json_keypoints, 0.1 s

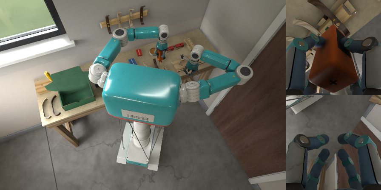R 308 -282 247, 0 0 -100, 29 -96 0, 24, tips 0 -18 123, 19 0 123, 0 19 123, -18 0 124. L 450 -52 234, -1 0 -100, 57 -82 -1, 35, tips 0 23 122, 24 0 122, 0 -25 122, -24 0 122. Base. Camera -547 -102 1363, 48 9 -88, 20 -98 1
{"right": {"points": [308.1, -281.5, 366.5, 301.6, -260.6, 246.5, 314.5, -303.0, 246.6], "thumb": [0.0, -18.5, 123.1], "index": [18.5, 0.0, 123.4], "middle": [0.0, 19.2, 123.5], "ring": [-18.1, 0.0, 123.7]}, "left": {"points": [451.9, -51.9, 354.5, 465.8, -74.6, 234.3, 434.9, -29.7, 234.6], "thumb": [0.0, 23.4, 122.2], "index": [24.1, 0.0, 122.4], "middle": [0.0, -24.5, 122.4], "ring": [-24.0, 0.0, 122.3]}, "base": [0.0, 0.0, 0.000]}

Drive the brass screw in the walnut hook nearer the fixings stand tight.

{"right": {"points": [307.9, -282.0, 366.4, 301.5, -261.2, 246.3, 314.3, -303.2, 246.4], "thumb": [0.0, -18.1, 123.1], "index": [18.6, 0.0, 123.3], "middle": [0.0, 19.3, 123.9], "ring": [-18.2, 0.0, 123.6]}, "left": {"points": [451.9, -52.5, 354.0, 461.9, -69.2, 234.0, 439.3, -36.4, 234.1], "thumb": [0.0, -12.1, 96.6], "index": [-21.4, 0.0, 82.0], "middle": [0.0, 21.9, 81.1], "ring": [22.0, 0.0, 81.3]}}
